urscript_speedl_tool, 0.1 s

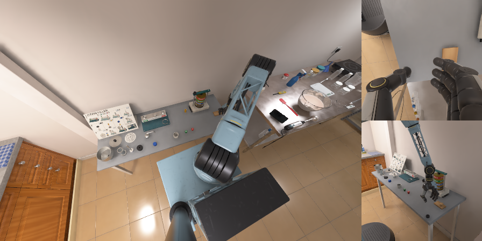R 465 1080 722, 0 100 0, -14 0 99, 52, tips 0 -39 176, 30 36 178, 0 36 178, -30 36 178. Camera 1202, 0 85 52, 100 0 0

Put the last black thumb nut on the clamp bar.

speedl(in_tool([-0.100, -0.122, 0.107, 0.02, 0.02, -1.48]), a=5)
rq_move(168)
set_thumb([0.000, 0.000, 0.000])
set_index([0.000, 0.000, 0.000])
set_middle([0.000, 0.000, 0.000])
set_ring([0.000, 0.000, 0.000])
